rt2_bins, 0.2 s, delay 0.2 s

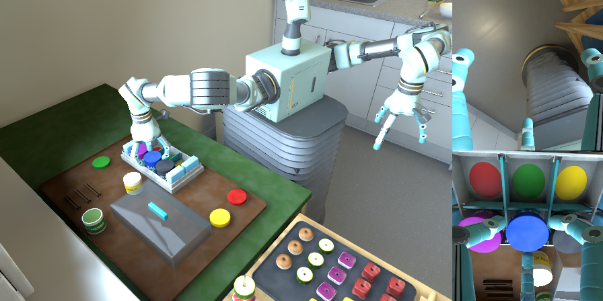R -55 -562 846, 0 4 -100, 95 -32 -1, 65, tips 0 -40 146, 35 20 146, -35 20 146. L 452 -11 946, 0 0 -100, 0 -100 0, 142, tips 0 82 147, 71 -41 147, -71 -41 147. Base. Camera 756 -896 1547, -60 48 -63, 64 77 -2

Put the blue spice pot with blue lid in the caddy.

0 148 130 137 128 128 135 138 128 128 128 128 128 128 128 128 128 128 128 128 128 128 128 0 128 128 128 128 128 128 128 128 128 128 128 128
